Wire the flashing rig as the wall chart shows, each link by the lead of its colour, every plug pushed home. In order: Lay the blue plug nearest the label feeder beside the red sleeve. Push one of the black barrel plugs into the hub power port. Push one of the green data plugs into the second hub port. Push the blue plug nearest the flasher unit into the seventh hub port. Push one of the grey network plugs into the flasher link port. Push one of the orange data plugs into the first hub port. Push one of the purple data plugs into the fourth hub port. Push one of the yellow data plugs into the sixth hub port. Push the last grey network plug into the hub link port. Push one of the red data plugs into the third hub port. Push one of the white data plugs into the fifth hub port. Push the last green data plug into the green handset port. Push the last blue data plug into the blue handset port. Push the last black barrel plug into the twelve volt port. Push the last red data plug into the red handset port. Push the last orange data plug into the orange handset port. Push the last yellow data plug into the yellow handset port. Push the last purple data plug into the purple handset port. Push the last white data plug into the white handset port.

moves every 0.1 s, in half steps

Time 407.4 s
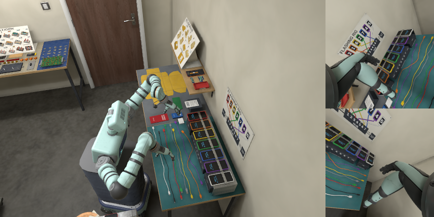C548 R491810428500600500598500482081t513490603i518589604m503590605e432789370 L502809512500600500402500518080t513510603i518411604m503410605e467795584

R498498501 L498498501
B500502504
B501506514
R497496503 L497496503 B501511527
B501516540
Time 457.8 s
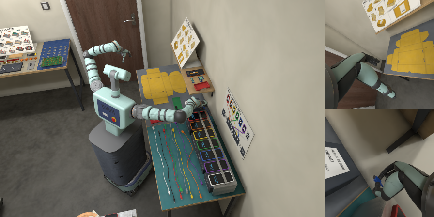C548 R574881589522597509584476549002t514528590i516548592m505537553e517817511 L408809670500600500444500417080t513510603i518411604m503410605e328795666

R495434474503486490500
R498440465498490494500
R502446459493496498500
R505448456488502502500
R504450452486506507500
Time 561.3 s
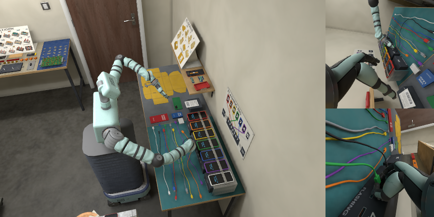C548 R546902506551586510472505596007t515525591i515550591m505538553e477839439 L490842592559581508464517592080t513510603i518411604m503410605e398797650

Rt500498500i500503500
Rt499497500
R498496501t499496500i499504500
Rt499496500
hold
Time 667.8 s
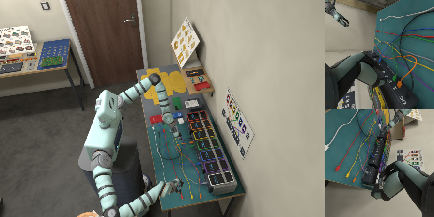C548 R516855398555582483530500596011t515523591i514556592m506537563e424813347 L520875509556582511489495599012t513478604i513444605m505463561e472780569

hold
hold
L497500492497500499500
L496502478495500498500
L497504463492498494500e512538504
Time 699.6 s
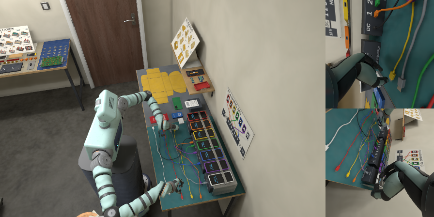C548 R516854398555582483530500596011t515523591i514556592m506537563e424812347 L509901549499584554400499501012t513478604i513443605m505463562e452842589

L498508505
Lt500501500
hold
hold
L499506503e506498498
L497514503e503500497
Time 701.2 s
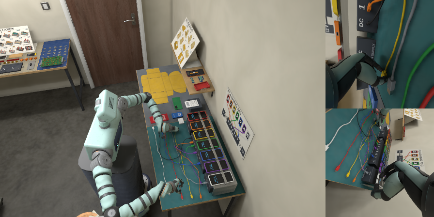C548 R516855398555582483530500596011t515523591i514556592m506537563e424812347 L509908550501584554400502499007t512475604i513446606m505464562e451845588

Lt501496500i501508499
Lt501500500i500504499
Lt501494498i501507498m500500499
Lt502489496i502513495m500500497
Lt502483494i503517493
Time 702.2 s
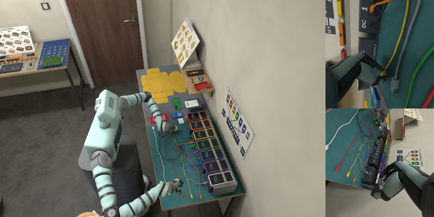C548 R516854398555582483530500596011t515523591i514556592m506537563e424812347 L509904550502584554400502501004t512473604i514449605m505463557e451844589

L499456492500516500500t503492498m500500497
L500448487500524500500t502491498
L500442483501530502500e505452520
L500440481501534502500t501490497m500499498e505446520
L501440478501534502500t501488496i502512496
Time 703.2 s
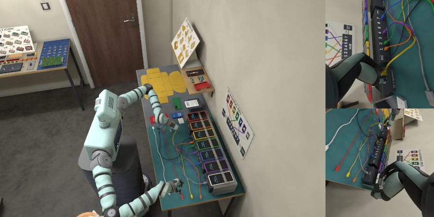C548 R516854398555582483530500596011t515523591i514556592m506537563e424812347 L514880531530584545417500555004t513473604i513449606m505462553e456827593

L532496406500536500500t501488497i501512496
L533500401498534501500t502486495i502514495e550514444
L532502399498534501500t502484494i503516494e549510442
L533500401499534498500t502482493i503518493e544510440
L533500403499534498500t502481493i503520492e541506437
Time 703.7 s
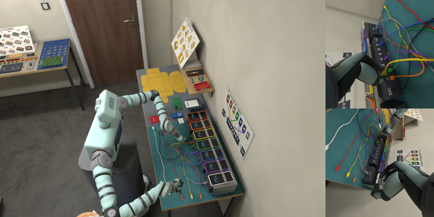C548 R516855398555582483530500596011t515523591i514556592m506537563e424812347 L524881504543584534440499580004t513472604i513449605m505462553e469831577

L532502404498534501500
L533506408498534501500
L534512418499532498500t504481493
L535522430499528496500
L535534449498524494500t508481493
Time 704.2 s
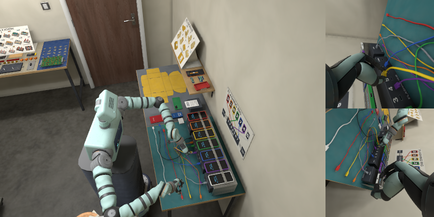C548 R516855398555582483530500596011t515523591i514556592m506537563e424812347 L535884479552583519466499594002t509472604i518451606m505462553e478832559

L531542463500522494500
L529544479501518496500
L526540489499512496500
L520534495499506496500
L513524500499504498500t508481492i499519491
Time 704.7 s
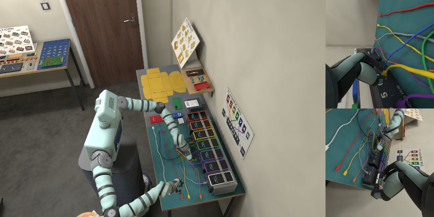C548 R516855398555582483530500596011t515523591i514556592m506537563e424812347 L543896472557581511480500598003t511472604i518451606m505462553e479836550

L508514504
L503506503t508487496i499513495
L499502503t502491498i501507498
Lt499491498
Lt497491497
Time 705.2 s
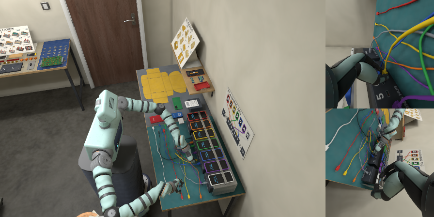C548 R516855398555582483530500596011t515523591i514556592m506537563e424812347 L544898472558581511481500598004t517473605i513449606m505462553e479837548

Li501509497
hold
L499498503504504499500
L499496504506508500500
L499496504509512501500
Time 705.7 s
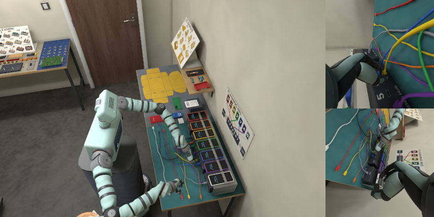C548 R516855398555582483530500596011t515523591i514556592m506537563e424812347 L545898472558581511484498599004t515473604i513449606m505462553e480835548

L501496504511516500500
L501496504511514500500
L499496504508510499500t499490497i502510496
Lt498491498i501509497
L496496501500502500500
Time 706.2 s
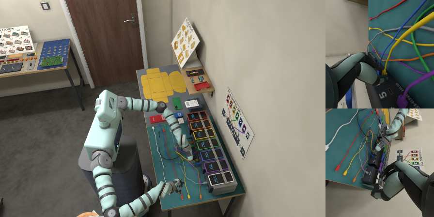C548 R516855398555582483530500596011t515523591i514556592m506537563e424812347 L545898473560579511495490599004t514473604i513449605m505462553e482829546

hold
hold
hold
hold
L499498503494492502500
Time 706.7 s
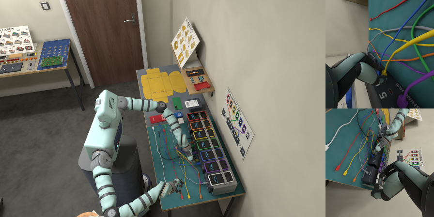C548 R516855398555582483530500596011t515523591i514556592m506537563e424812347 L545898473560580511495490599005t513473604i513449605m505462553e482829546

L499500503491486503500
L499500503492492503500
L501498504
L503496503
L503496503
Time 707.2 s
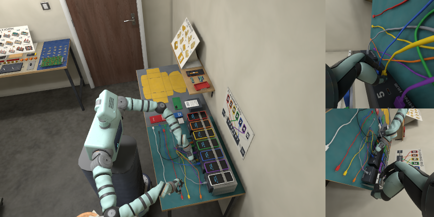C548 R516854398555582483530500596011t515523591i514556592m506537563e424812347 L546899473557581510489495599005t513473605i513449605m505462553e481831546

L504498505t501490497i502510497
L505498507t501488496i502512496
Lt501486495i503514495
Lt500484494i502516494
Lt501482493i502517493
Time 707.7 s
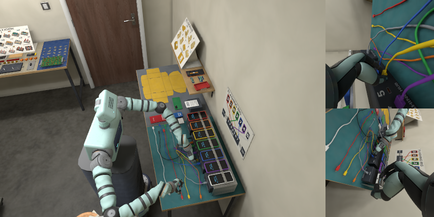C548 R515854398555582483530500596011t515523591i514556592m506537563e424812347 L546899473557581510490495599004t513473604i514450605m505462553e482831546

Lt501480492i502519492
hold
L501498504
L497498503
L494498500
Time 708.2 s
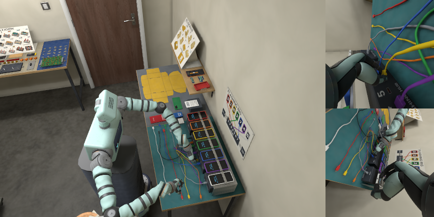C548 R516855398555582483530500596011t515523591i514556592m506537563e424812347 L546899473557581510490495599003t513472604i513450605m505462553e481831546

L491498499
L489496500499498498500t501485495i502515495
L492496501t501491497i501509497
L494498502500500500500t501492497
hold
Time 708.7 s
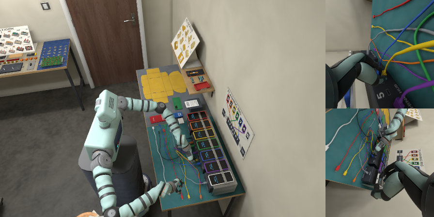C548 R516854398555582483530500596011t515523591i514556592m506537563e424812347 L545899473558581511489495599004t512473604i513449606m505462553e481832547

hold
L498498501493496498500
L499498503488492496500
L501496504490492497500
L503496503
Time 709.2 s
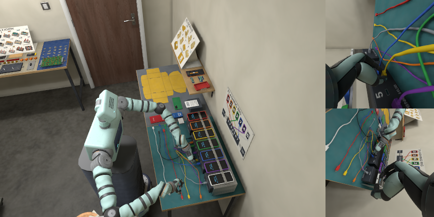C548 R516855398555582483530500596011t515523591i514556592m506537563e424812347 L545899473558581509484501599005t512473604i513450605m505462553e479836549

L503496503501500497500
L503496503504502499500
L503498503
L504498505503500501500t502489497
Lt502487496i502511496
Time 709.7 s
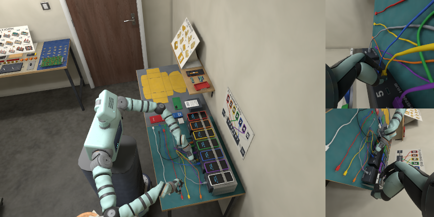C548 R515854398555582483530500596011t515523591i514556592m506537563e424812347 L546899473558581510485499599005t513473604i513450605m505462553e480834548

Lt501485495i502513495
Lt501483495i502515495
Lt502481494i503516494
Lt502477491i504521491
L503498503502500499500t503472487i506527486
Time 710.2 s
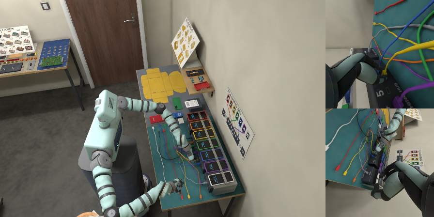C548 R515854398555582483530500596011t515523591i514556592m506537563e424812347 L546899473558581510485499599003t513472604i514450605m505462553e480834547

L505498502t503472486i505528485
L506498504502502499500t503471486i506529485
hold
L506498506502500499500
hold
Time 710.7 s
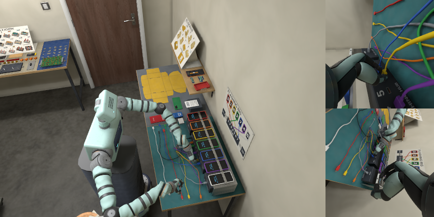C548 R515854398555582483530500596011t515523591i514556592m506537563e424812347 L547899473558580511486497599003t515471604i513450605m505462553e481833546

L507498508
L507498508
L507498508t500472486
L510498509
Le506488492
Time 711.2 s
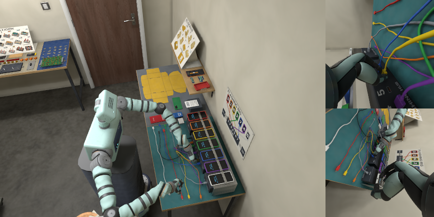C548 R515854398555582483530500596011t515523591i514556592m506537563e424812347 L548899473558580511486497599002t515471604i513449605m505462553e481833546

L510500509
L512500509
L512500509t499473487i506530484
L512500510
L512500510
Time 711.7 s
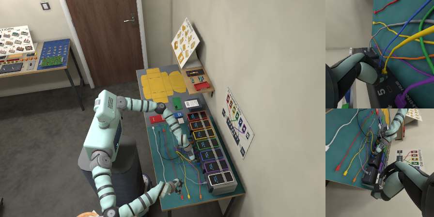C548 R515854398555582483530500596011t515523591i514556592m506537563e424812347 L548899473558580511486497599002t515471604i513449606m505462553e482831545

hold
hold
hold
L502500506
L498500505t498479491i504524489
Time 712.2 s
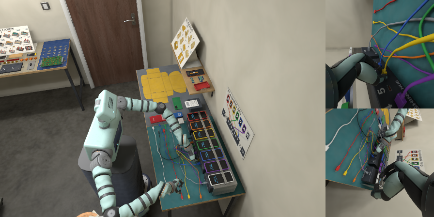C548 R515854398555582483530500596011t515523591i514556592m506537563e424812347 L549899474558580511486497599002t515471604i513449606m505462553e482831545

L498500505t499493498i501509498
Lt501500500i500499500
Lt501501500i500499500
L499498504t501502500i500499500
Lt501502500i500499500
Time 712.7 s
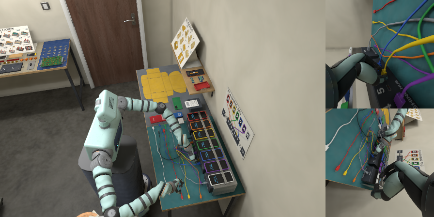C548 R516855398555582483530500596011t515523591i514556592m506537563e424812347 L548899474559580511486497599006t515473604i513446606m505462553e481831546

Lt500505500i500497499m500500501
Lt499504500i500497499m500500502
Lm500501506
Lt498501501m500500505
Lm500500503
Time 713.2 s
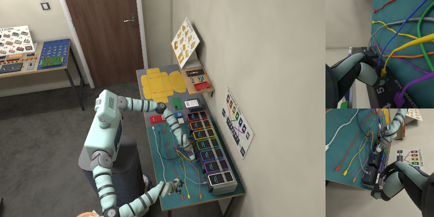C548 R516854398555582483530500596011t515523591i514556592m506537563e424812347 L549899474559580511486497599011t514477604i513443605m505463557e481831546

Lm500500502
Li499500500m500500502
hold
Lm500500502
L496496501m500500502
L496492501
L492486501m500500502
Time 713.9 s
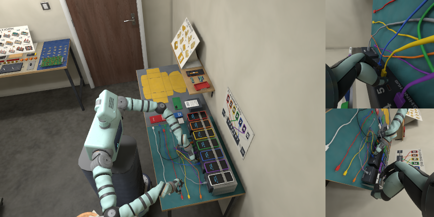C548 R516855398555582483530500596011t515523591i514556592m506537563e424812347 L548899474559580511486497599011t513477605i512443605m505463561e481831546

L485472499500498500500
L476460498500494500500
L464448496498488501500
L455440499498484501500
L452444509500478500500
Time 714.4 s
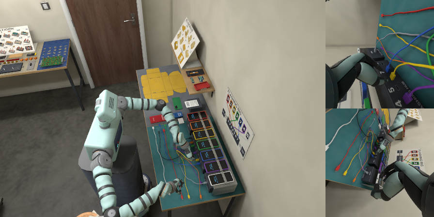C548 R516855398555582483530500596011t515523591i514556592m506537563e424812347 L541887473557580515478497597011t513477605i512443605m505463562e481829552

L452454521500472500500
L458470538498466501500
L464486553498464501500
L468496560498464501500
L469500562500462500500t500501499
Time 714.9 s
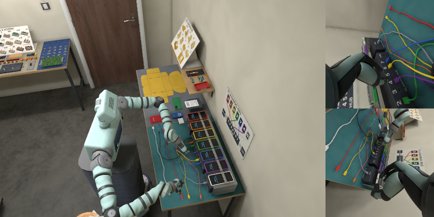C548 R516855398555582483530500596011t515523591i514556592m506537563e424812347 L530880484550581530449499586011t513477605i512443605m505463562e477832562

L468502565500462500500e486510526
L468502565499464503500t500501500
L470502566501462502500
L470502566500462500500
L470502564500462500500
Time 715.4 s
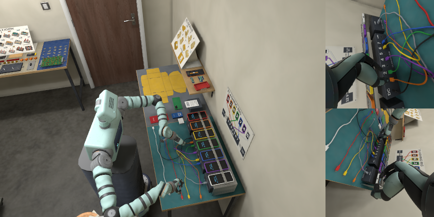C548 R516855398555582483530500596011t515523591i514556592m506537563e424812347 L522881502536582545422500563012t513478605i512443605m505463562e472835570

L470502564501462502500
L470504566501462502500
L470504564500462500500
L470506564500462500500e481510519
L471510561499462503500
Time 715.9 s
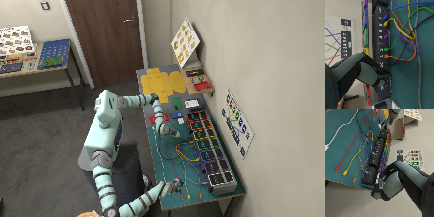C548 R516855398555582483530500596011t515523591i514556592m506537563e424812347 L513882520519583553405501532012t513478605i512443605m505463562e466839577

L473514561499462503500
L474514558501462502500
L472514559501462502500
L474516558500462500500
L476518553500464500500
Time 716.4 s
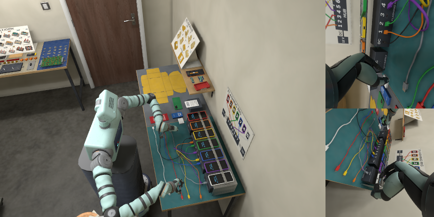C548 R516854398555582483530500596011t515523591i514556592m506537563e424812347 L506886536498584555400500497012t513478605i512443605m505463562e459843582

L479522548500468500500
L482532538500472500500e487510507
L488540526500478500500
L494542513500484500500
L497540503498488501500
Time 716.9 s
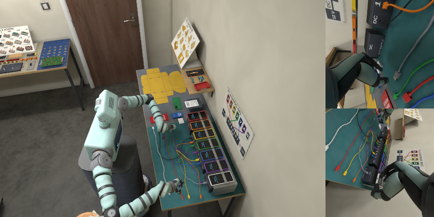C548 R516854398555582483530500596011t515523591i514556592m506537563e424812347 L502896545485584552404500473012t513478605i512443605m505463562e456847583

L498528501
L498516501500496500500
L498508501
hold
hold
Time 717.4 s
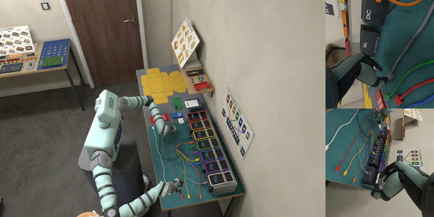C548 R516854398555582483530500596011t515523591i514556592m506537563e424812347 L502901545482584551405499469012t513478605i512443605m505463562e455849582

hold
Le508488499
Le522470501
L497496499e528460501
Le525464499
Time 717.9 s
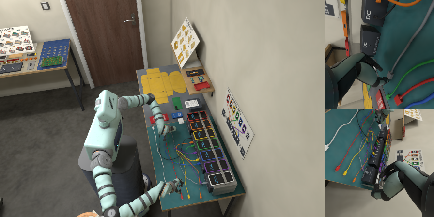C548 R516854398555582483530500596011t515523591i514556592m506537563e424812347 L502901545483584552405500469012t513478605i512443605m505463562e459844582

L498496501
hold
hold
L499506503
L497514503500502500500
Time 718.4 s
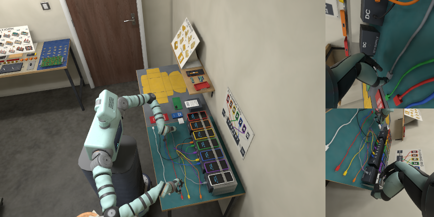C548 R516854398555582483530500596011t515523591i514556592m506537563e424812347 L502903545483584551405499469012t513478605i512443605m505463562e460842582

L497520503
L497524503
L497520503
L496510501t500496500i500503500
L498502501501500497500t500494500i501505500
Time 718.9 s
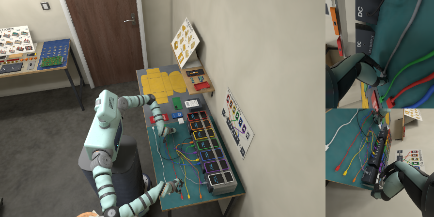C548 R516854398555582483530500596011t515523591i514556592m506537563e424812347 L501908546483584552405499470011t512477605i512444605m505463562e459844581

L498500501501500496500
L496500501501500496500t501493500i501506500
L497498503t502493500i501506500
L499498503t502493500i501506500
Lt501495499
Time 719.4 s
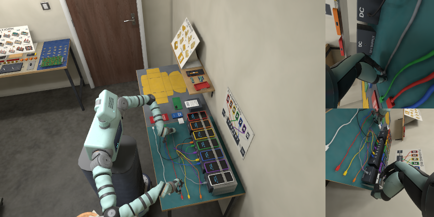C548 R516855398555582483530500596011t515523591i514556592m506537563e424812347 L501907546485584552405502470004t511473606i513449606m505463562e459845581

Lt502491497i501507497m500500499
Lt502486495i502512495m500500497
Lt503483493i503516493
Lm500500497
Lt503482493i503519493m500500497
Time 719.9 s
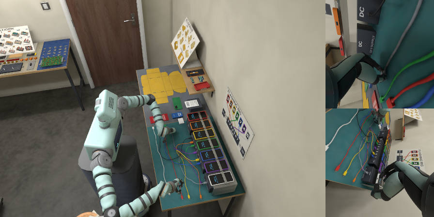C548 R516854398555582483530500596011t515523591i514556592m506537563e424812347 L501907546485584552405502470001t512470604i514449605m506463559e459845581

L498494501t503480492i503520491
L497492499i503521491m500500497
L497484497500502500500t502483494i502518493
L494478494500504500500t502488496i502512496m500500498
L483470483500508500500t502490497i502510497m500500498
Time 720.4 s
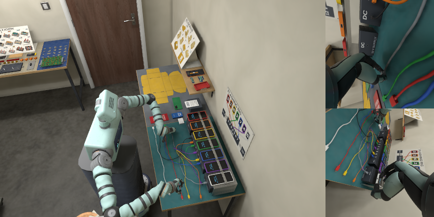C548 R516855398555582483530500596011t515523591i514556592m506537563e424812347 L500904544486584553404502472002t512471605i513449606m506463555e459844582

L473466467500512500500m500500498e509494495
L465464449501520502500i502512496m500500498
L458464436499526503500t502487496i502514495m500499498
L462466429499530503500t501485495i502516494
L470468422501534502500t502483494i503517493
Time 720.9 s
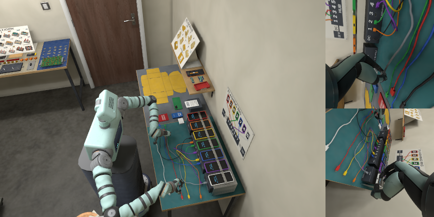C548 R516854398555582483530500596011t515523591i514556592m506537563e424812347 L491895528498584554400500495002t512471605i513450605m506462553e462845578

L483470421501534502500t502481493i503519492
L493474422500534500500t503479492i504521491
L500476422500536500500t503482493i503518493
L502476423500536500500t502488496i502512496e534486454
L505476424500536500500t503486495i503514495
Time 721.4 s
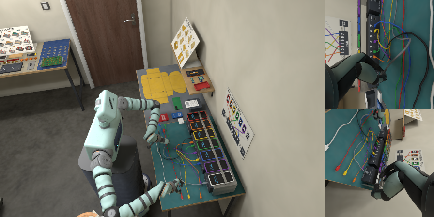C548 R516855398555582483530500596011t515523591i514556592m506537563e424812347 L492888506516584553404500529002t511471605i513450606m506462553e469846565

L509476423498536501500t503484494i503516494
L518480426498536501500t503481493i503518492
L528484430498538501500t503480492i502520491
L540488433498538501500t504479492i503521491
L551492435497536499500e525458474
